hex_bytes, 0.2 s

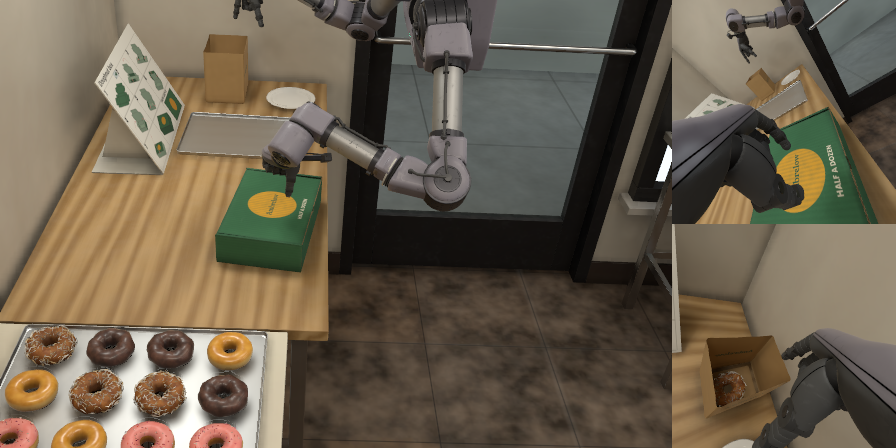R -223 820 2275, 4 100 -4, -68 5 74, 71, tips 15 -12 123, 26 104 125, 5 43 74, -11 40 66, -27 38 60. L -64 919 1487, -3 98 17, 19 17 -97, 30, tips 15 -16 125, 23 -77 126, 5 -43 74, -11 -40 66, -27 -38 59. Base. Camera 1922, 3 57 82, 100 -5 0

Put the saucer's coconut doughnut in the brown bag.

80080080080080080043E800800800800800800800800800800800800800800800800800800800800800B1B8008008008008008008008008008008008008008008007DD801801
